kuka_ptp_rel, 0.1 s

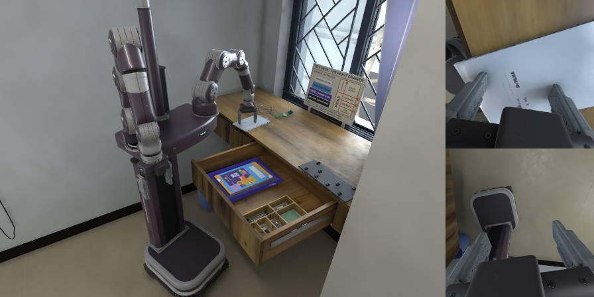R joints 24 -6 31 134 0 20 -24, 254 -276 1065, 1 -1 -100, 0 -100 1, 94. L joints 96 41 46 62 0 31 45, 11 621 901, 0 0 -100, 63 78 0, 94. Torso joints 820. Base. Camera 909 -690 1696, -55 65 -54, 77 64 -1

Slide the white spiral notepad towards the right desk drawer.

L: PTP_REL {A1 -1.64, A2 -1.33, A3 0.99, A4 1.53, A5 -0.23, A6 -1.05, A7 -0.92}
